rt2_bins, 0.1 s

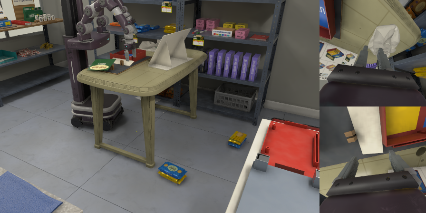R 477 -263 791, 3 8 -100, 27 96 9, 90. L 376 222 906, 47 5 -88, -9 100 0, 30. Base. Camera 1124 -2221 1370, -18 88 -45, 98 21 1

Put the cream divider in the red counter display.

0 128 128 118 128 128 128 13 128 128 128 128 128 128 174 128 128 128
